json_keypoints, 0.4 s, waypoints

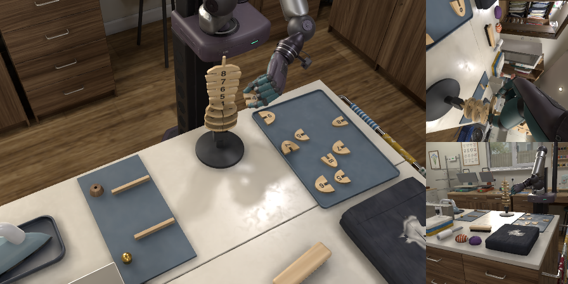R 474 -151 1088, -28 -79 -55, 95 -32 -2, 24, tips 14 20 124, 15 72 125, 7 45 63, -10 43 56, -22 42 51. Base. Camera 1203 -714 1950, -56 34 -75, 51 86 1
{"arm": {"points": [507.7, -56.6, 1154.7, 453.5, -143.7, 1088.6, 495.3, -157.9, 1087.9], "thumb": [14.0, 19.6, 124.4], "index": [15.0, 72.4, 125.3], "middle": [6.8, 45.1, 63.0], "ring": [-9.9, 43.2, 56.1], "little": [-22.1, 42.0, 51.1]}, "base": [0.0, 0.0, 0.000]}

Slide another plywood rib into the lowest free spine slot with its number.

{"arm": {"points": [506.8, -66.7, 1157.3, 457.7, -155.0, 1091.0, 484.9, -164.9, 1090.3], "thumb": [14.1, 26.6, 123.4], "index": [15.8, 66.1, 124.3], "middle": [6.8, 43.8, 66.2], "ring": [-9.9, 42.2, 58.1], "little": [-21.1, 41.0, 53.1]}, "base": [-0.1, -0.2, 0.000]}
